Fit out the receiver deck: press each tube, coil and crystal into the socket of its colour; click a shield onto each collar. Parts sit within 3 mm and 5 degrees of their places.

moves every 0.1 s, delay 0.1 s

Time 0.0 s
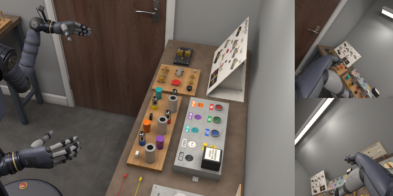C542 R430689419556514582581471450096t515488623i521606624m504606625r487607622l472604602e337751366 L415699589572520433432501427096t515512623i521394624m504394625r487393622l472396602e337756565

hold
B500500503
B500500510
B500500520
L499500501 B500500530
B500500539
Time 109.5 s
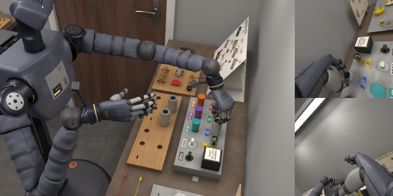C542 R489669447562514577577471443096t515488623i521606624m504606625r487607622l472604602e409740397 L572741490497600501442497581017t515470625i523438624m506437624r490460567l478461559e497701556

L500522502e499506500
L500526503i501496502r500500499
L500528502t500499499m501497502
L500529502i501494502
Li501493502m501496502
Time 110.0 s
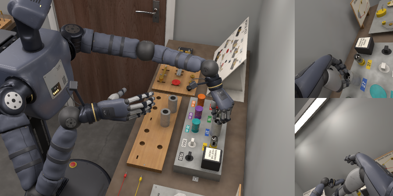C542 R488669447562514577577471443096t515488623i521606624m504606625r487607622l472604602e409740397 L572742489499600499442500581017t515472625i523440624m506439624r490460566l478461559e497701556

L500529503i502492503m501495503
Lt500497500i502491503m501494504
L500527503t500503500i502485503m501488504
L500519503t500513500i502473502m500477503
L500509502t500525499i503461500m500465501
L501500500t500524499i502457498m500461500
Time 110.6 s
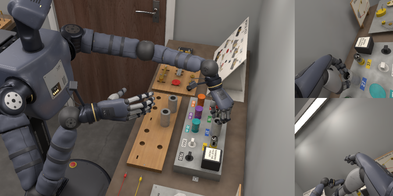C542 R488669448562514577577471443096t515488623i521606624m504606625r487607622l472604602e409740397 L571741491498600500442499581043t515483624i524426625m506425625r490460566l478461559e497701557

L501494499502501501500t500511500i500468496m500468498
L493485501501503499500i498502500m500500499
L482486507501505497500t500498501i499515503m500513501
L470492513502508494500
L460499517503510492500t500499500i500508501m500508501e492509552
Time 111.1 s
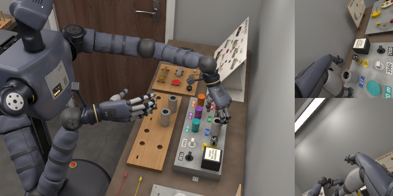C542 R489669447562514577577471443096t515488623i521606624m504606625r487607622l472604602e409740397 L565737493502600503448498585069t515494625i524410626m506410625r490460566l478461559e496702566

L455502518503512491500m500503500
L453501517502513491500
L452500517502513491500
L452500518503513491500
L452501518503513492500
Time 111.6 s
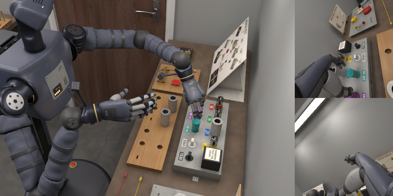C542 R490669447562514577577471443096t515488623i521606624m504606625r487607622l472604602e409740397 L540738502521598506469501595066t515493624i524413626m506413625r490460566l478461559e488705592

L453502518502513492500
L456503517502512492500e480496534
L460505516502511492500e481494529
L470507511502508494500
L482509507501505497500
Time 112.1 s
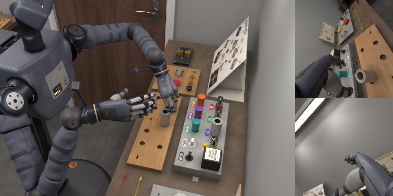C542 R489669447562514577577471443096t515488623i521606624m504606625r487607622l472604602e409740397 L519739511537593504488501599066t515493624i524413626m506413625r490460566l478461559e478704608

L493506503501503499500
L498503501
hold
hold
L499512500t500496500i500504500m500504500
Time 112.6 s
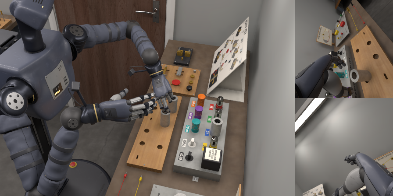C542 R490669447562514577577471443096t515488623i521606624m504606625r487607622l472604602e409740397 L517741511538593504491500600066t515493624i524413626m506413625r490460566l478461559e477704610

L499524500t500495500m500505500
L500530500i500504500m500505500
L500529499t500496500i500505500m500505500
L499523500t500496500i500505500m500505500
L499515500t500496500i500505500m500505500
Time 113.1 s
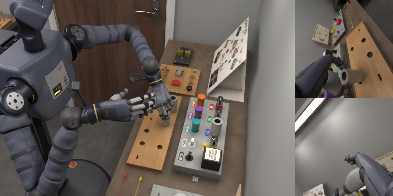C542 R490669447562514577577471443096t515488623i521606624m504606625r487607622l472604602e409740397 L517755511537593504491500600052t515487624i524420626m506421625r490460566l478461559e475709609

L500506500t500496500i500505500m500505500
L500502500t500496500i500505500m500505500
Lt500496500i500506500m500505500
Lt500496500i500506500m500505500
Lt500501500i500506500m500499500
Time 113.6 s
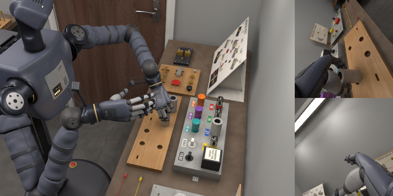C542 R490669447562514577577471443096t515488623i521606624m504606625r487607622l472604602e409740397 L517756511538593504491500600041t515483625i524427626m506427625r490460566l478461559e475710609

Lt500496499i499502499m500502499
Lt501487498i499504499m500505499r500500498l501499498
Lt502480496i499507498m500508498r500500497
L500498500t501485498i499506499m500506499r500500497l501499497
L500488500t501485498i499508499m500508498r500500497
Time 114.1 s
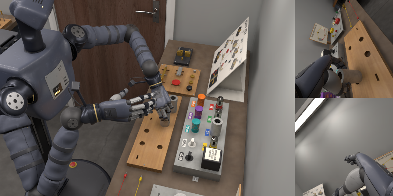C542 R490669447562514577577471443096t515488623i521606624m504606625r487607622l472604602e409740397 L517756511538593504491500600038t515481624i524428625m506428625r490460563l479460557e475710609

L501475500r500500497l500500498
L504462500i499508498r500500497l500500498
L509454500500499501500
L520454499t501483496i499508498m499508497r500500497l500499498
L532461499500498501500t501480496i499509498m499509497l500499498
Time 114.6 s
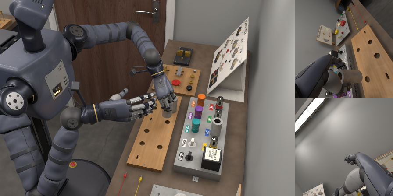C542 R489669447562514577577471443096t515488623i521606624m504606625r487607622l472604602e409740397 L521737511537593504490500600038t515482625i524429625m506428625r490460559l479460554e479703608

L543473498500498501500t501479495i499510498m500510497r500499498l500499498
L550484498500498501500r500499498l500499498e515493481
L552493499500497502500
L553497499499497501500r499499499
L553499499499497501500
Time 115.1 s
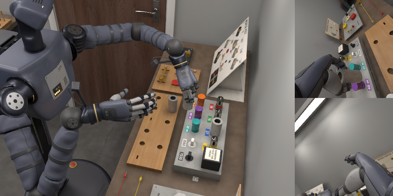C542 R490669447562514577577471443096t515488623i521606624m504606625r487607622l472604602e409740397 L547728511534594505486500599038t515481624i524429625m507428625r490459557l478458551e487700596

L553500499500497501500
L552500499500497500500r500498499
L548500499500497500500
L537500499500498500500
L525500499
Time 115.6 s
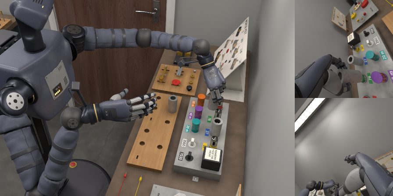C542 R490669447562514577577471443096t515488623i521606624m504606625r487607622l472604602e409740397 L573728510531595506481500598038t515481624i524429625m507428625r490457556l478458551e495698578

L513500500
hold
L500499500
L500499500500499500500
hold
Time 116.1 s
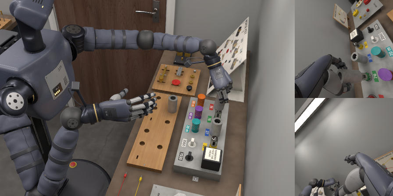C542 R490669447562514577577471443096t515488623i521606624m504606625r487607622l472604602e409740397 L576728510531595506481500598038t515481624i524429625m507428625r490457556l478458551e495697574

hold
L499503499501500496500
L498509498501501492500
L498520499501501494500e496508511
L499529501e497511505
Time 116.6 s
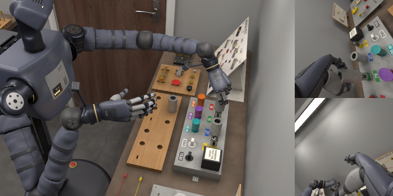C542 R490669447562514577577471443096t515488623i521606624m504606625r487607622l472604602e409740397 L576733510538592507481500598038t515481624i524429625m507428625r490457556l478458551e494700578

L500532500e497514501
L500531500
L500522500
L500514500
L499511500
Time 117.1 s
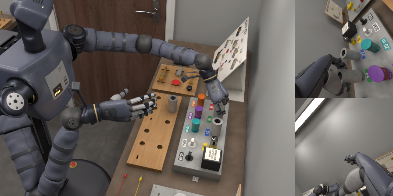C542 R490669447562514577577471443096t515488623i521606624m504606625r487607622l472604602e409740397 L576746510538592507481500598038t515481624i524429625m507428625r490457556l478458551e493706577

L499510500t503479495m499511496
L500506500
hold
hold
L499500500
